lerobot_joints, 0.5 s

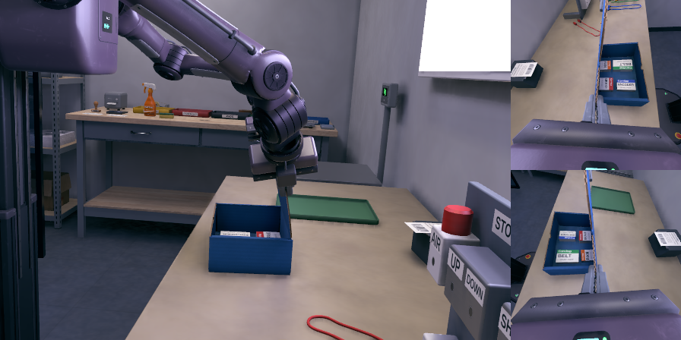R joints 87 64 -116 94 -28 30 33, 514 -210 192, 16 70 -70, 98 -2 20, 2. L joints 40 51 -50 93 -59 7 21, 515 127 193, 16 -69 -70, -98 -1 -20, 2. Torso joints 896. Base. Camera 415 -1121 408, 4 98 -20, 100 -3 6
{"right_j1.pos": 87.2, "right_j2.pos": 64.2, "right_j3.pos": -116.1, "right_j4.pos": 93.7, "right_j5.pos": -28.2, "right_j6.pos": 29.6, "right_j7.pos": 33.2, "right_grip.pos": 2, "left_j1.pos": 40.0, "left_j2.pos": 51.4, "left_j3.pos": -49.6, "left_j4.pos": 93.2, "left_j5.pos": -59.4, "left_j6.pos": 6.6, "left_j7.pos": 20.5, "left_grip.pos": 2, "t1.pos": 896.3, "forward.pos": 0.0, "left.pos": 0.0, "turn_left.pos": 0.0}

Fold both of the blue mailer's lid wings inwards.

{"right_j1.pos": 81.2, "right_j2.pos": 75.4, "right_j3.pos": -117.2, "right_j4.pos": 108.4, "right_j5.pos": -13.1, "right_j6.pos": 13.0, "right_j7.pos": 42.8, "right_grip.pos": 0, "left_j1.pos": 21.4, "left_j2.pos": 60.1, "left_j3.pos": -43.9, "left_j4.pos": 109.9, "left_j5.pos": -37.6, "left_j6.pos": -4.0, "left_j7.pos": 31.8, "left_grip.pos": 0, "t1.pos": 896.1, "forward.pos": 0.0, "left.pos": 0.0, "turn_left.pos": 0.0}
